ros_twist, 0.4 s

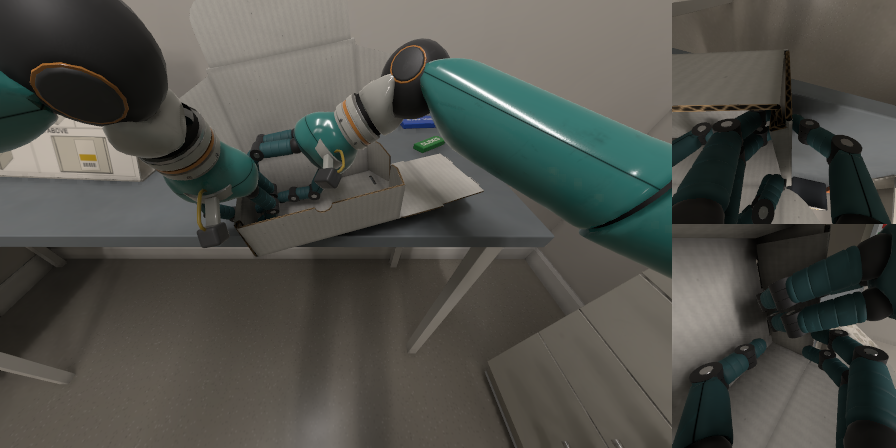R 479 101 814, 6 79 -61, -14 61 78, 44, tips 0 -29 145, 12 37 147, -12 28 146. L 444 125 784, 43 -6 -90, -14 98 -13, 3, tips 0 13 145, 12 -8 146, -12 -6 144. Base. Head 0 45. Camera 189 0 1018, 71 0 -71, 0 -100 0

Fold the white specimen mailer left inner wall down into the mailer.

right_twist: {linear: {x: 0.001, y: -0.007, z: 0.049}, angular: {x: -0.16, y: -0.07, z: -0.02}}
right_gripper: {position: 0.042}
right_thumb: {thumb_x: 0.000, thumb_y: -0.014, thumb_z: 0.002}
right_index: {index_x: 0.000, index_y: -0.032, index_z: -0.001}
right_middle: {middle_x: 0.000, middle_y: 0.009, middle_z: 0.002}
left_twist: {linear: {x: 0.000, y: 0.000, z: 0.000}, angular: {x: 0.00, y: 0.00, z: 0.00}}
left_gripper: {position: 0.000}
left_thumb: {thumb_x: 0.000, thumb_y: 0.008, thumb_z: 0.009}
left_index: {index_x: 0.000, index_y: -0.004, index_z: 0.001}
left_middle: {middle_x: 0.000, middle_y: 0.000, middle_z: 0.000}
cmd_vel: {linear: {x: 0.000, y: 0.000}, angular: {z: 0.000}}
head: {pan: 0.00, tilt: 0.00}
